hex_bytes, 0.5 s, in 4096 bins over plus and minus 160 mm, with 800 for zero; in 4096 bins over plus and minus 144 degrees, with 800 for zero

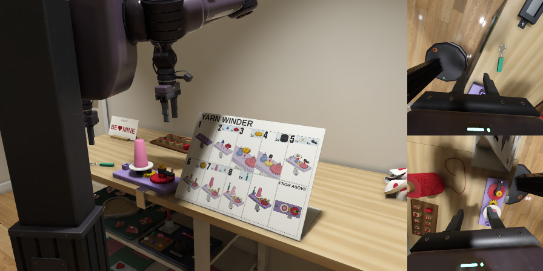R -125 246 1094, 5 100 3, -36 4 -93, 54. L -450 350 1104, 1 100 0, 27 -1 96, 38. Base. Camera 482, 0 28 96, 100 2 0

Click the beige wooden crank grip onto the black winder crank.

D9E40188081D82873881E7FC8007FF800800800A82800800800
